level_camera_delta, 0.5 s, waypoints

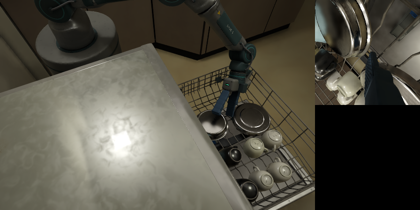R 247 795 481, -17 75 -64, 71 54 45, 90. Camera 1142, -5 83 56, 100 7 0

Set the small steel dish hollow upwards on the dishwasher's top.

R492519492500500500490
